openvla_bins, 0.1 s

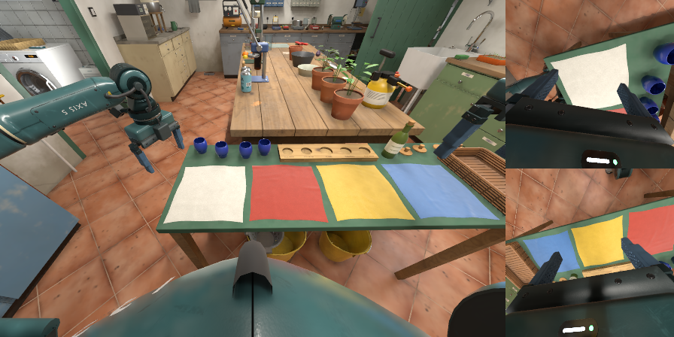R 418 -33 315, 0 71 71, -100 0 0, 110. L -260 -38 506, 0 71 71, 44 -63 64, 110. Base. Head 0 45. Camera 1295, 0 -71 -71

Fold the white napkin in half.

128 128 128 128 128 128 255 128 130 129 128 118 118 255 128 128 128 128 128
